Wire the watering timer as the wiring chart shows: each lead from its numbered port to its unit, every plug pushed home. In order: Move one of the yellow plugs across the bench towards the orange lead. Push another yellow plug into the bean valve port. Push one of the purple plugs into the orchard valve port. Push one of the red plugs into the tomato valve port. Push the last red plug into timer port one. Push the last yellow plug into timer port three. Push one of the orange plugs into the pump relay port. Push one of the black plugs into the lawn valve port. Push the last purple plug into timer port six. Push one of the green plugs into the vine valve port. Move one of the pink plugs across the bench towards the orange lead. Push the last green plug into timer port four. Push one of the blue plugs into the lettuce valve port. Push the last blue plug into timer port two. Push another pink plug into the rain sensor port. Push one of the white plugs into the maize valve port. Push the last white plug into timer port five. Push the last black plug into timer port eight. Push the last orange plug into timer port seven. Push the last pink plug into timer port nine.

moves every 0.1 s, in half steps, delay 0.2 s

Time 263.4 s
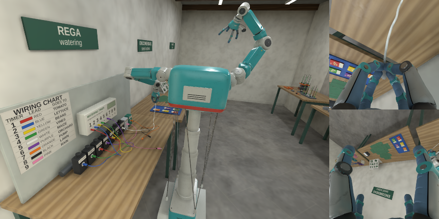C521 R626475613485577562401485495126t500427623i572500623m500572623r428500623e681489577 L486635653492597523456517412007t500508620i507500621m500487624r486500624e428561608

L535488494
hold
hold
L499498497
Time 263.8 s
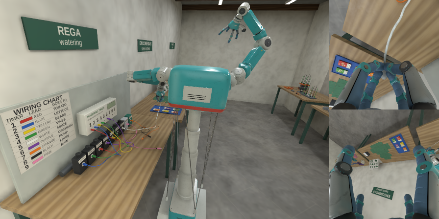C521 R626475613485577562401485495126t500427623i572500623m500572623r428500623e681489577 L492634652492597522456517412007t500508620i507500621m500487624r486500624e431567612

hold
hold
hold
hold
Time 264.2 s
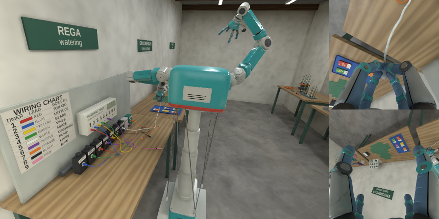C521 R626475613485577562401485495126t500427623i572500623m500572623r428500623e681489577 L492634652492597522456517412007t500508620i507500621m500487624r486500624e431567612

hold
B500500505
B500500513
B500500523
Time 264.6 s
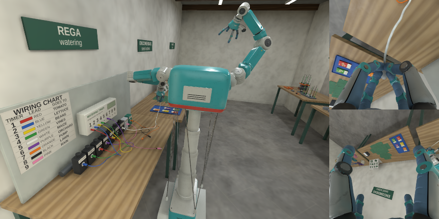C521 R626475613485577562401485495126t500427623i572500623m500572623r428500623e681489577 L492634652492597522456517412007t500508620i507500621m500487624r486500624e431567612

B499501533
B499501540
L498498499 B499503548
R498498503 L497498501 B499503555
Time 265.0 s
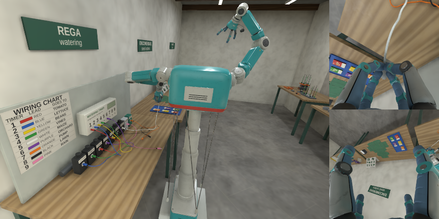C521 R621475618479577561402485485126t500427623i572500623m500572623r428500623e680489586 L483634643490597522465517408007t500508620i507500621m500487624r486500624e427567600

B499504563
B499505568
B499507572
B499509576
